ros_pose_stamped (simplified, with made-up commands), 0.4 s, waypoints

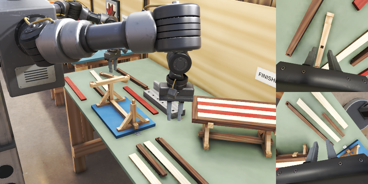R 441 -388 209, 0 0 -100, -84 55 0, 24. L 579 420 63, -1 0 -100, -89 -46 1, 34. Base. Camera -66 -1016 714, 44 77 -46, 87 -49 1
right_pose: {position: {x: 0.4406, y: -0.3885, z: 0.2085}, orientation: {x: 0.476, y: -0.879, z: 0.001, w: 0.000}}
right_gripper: {position: 0.0237}
left_pose: {position: {x: 0.5786, y: 0.4204, z: 0.0630}, orientation: {x: 0.855, y: -0.519, z: -0.002, w: 0.003}}
left_gripper: {position: 0.0337}
base: {forward: 0.0000, left: 0.0000, turn_left: 0.000}

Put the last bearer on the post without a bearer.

right_pose: {position: {x: 0.4407, y: -0.3886, z: 0.2084}, orientation: {x: 0.476, y: -0.879, z: 0.000, w: 0.000}}
left_pose: {position: {x: 0.5779, y: 0.4197, z: 0.0152}, orientation: {x: 0.855, y: -0.519, z: -0.002, w: 0.002}}
base: {forward: -0.0001, left: 0.0000, turn_left: 0.000}
